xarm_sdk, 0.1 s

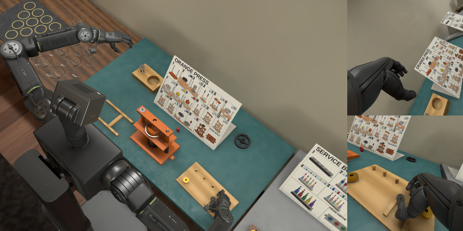R 420 -403 29, 3 47 -88, 99 10 8, 21, tips 14 16 90, 14 63 92, 5 36 62, -8 34 56, -18 33 50. L 560 312 376, 35 -25 -90, -74 52 -43, 48, tips 12 -9 105, 17 -70 106, 3 -70 106, -11 -70 102, -23 -72 92. Base. Camera -141 -567 1622, 41 32 -85, 68 -73 5
right.set_servo_cartesian([420.4, -402.7, 29.3, 174.6, -27.3, 98.5])
right.set_gripper_position(227)
right.move_thumb(13.9, 15.5, 90.5)
right.move_index(13.8, 62.7, 91.7)
right.move_middle(5.2, 36.5, 62.3)
right.move_ring(-8.4, 33.9, 55.6)
right.move_little(-18.3, 33.2, 49.6)
left.set_servo_cartesian([559.9, 312.4, 376.4, -154.7, 0.0, -125.1])
left.set_gripper_position(507)
left.move_thumb(12.4, -9.1, 104.5)
left.move_index(17.5, -69.9, 105.7)
left.move_middle(3.2, -69.8, 105.6)
left.move_ring(-10.6, -69.6, 102.3)
left.move_little(-23.1, -72.0, 91.9)
base.move(0.0, 0.0, 0.0)

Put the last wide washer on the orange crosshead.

right.set_servo_cartesian([421.1, -394.6, 15.4, 174.5, -27.3, 98.6])
right.set_gripper_position(225)
right.move_thumb(13.8, 15.6, 90.4)
right.move_index(14.3, 62.7, 91.5)
right.move_middle(5.2, 36.6, 62.5)
right.move_ring(-8.4, 33.9, 55.7)
right.move_little(-18.1, 33.3, 49.6)
left.set_servo_cartesian([560.3, 312.2, 376.5, -154.7, 0.1, -125.1])
left.move_thumb(12.5, -9.3, 104.6)
left.move_index(17.5, -70.4, 105.7)
left.move_middle(3.2, -70.6, 105.6)
left.move_ring(-10.6, -70.4, 102.3)
left.move_little(-23.1, -72.0, 91.6)
base.move(0.0, 0.1, 0.0)
